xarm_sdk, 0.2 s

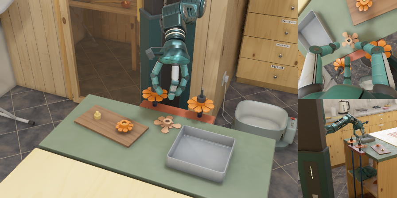R 389 -258 994, 25 -21 -94, -90 30 -31, 45, tips 0 -31 152, 26 15 152, -27 15 152. Base. Camera 1161 -687 1576, -75 35 -57, 42 91 1
arm.set_servo_cartesian([389.2, -257.6, 993.8, -161.8, -6.7, -110.7])
arm.set_gripper_position(258)
arm.move_thumb(0.0, -30.7, 152.3)
arm.move_index(26.4, 15.3, 152.4)
arm.move_middle(-26.8, 15.5, 152.3)
base.move(0.0, 0.0, 0.0)

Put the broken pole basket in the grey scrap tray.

arm.set_servo_cartesian([401.1, -266.1, 952.2, -169.8, -3.7, -110.0])
arm.set_gripper_position(261)
arm.move_thumb(0.0, -30.4, 152.2)
arm.move_index(26.7, 15.4, 152.5)
arm.move_middle(-27.0, 15.4, 152.3)
base.move(-0.1, 0.0, 0.0)
